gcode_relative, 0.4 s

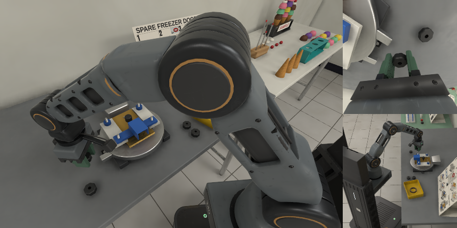R 528 -186 68, 1 0 -100, 14 99 1, 31. Base. Camera 311 108 529, -8 -70 -71, -100 9 2

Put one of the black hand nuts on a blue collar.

G91 G1 X-13.7 Y-37.1 Z27.9 A-0.5 B0.4 C43.1 S0.4
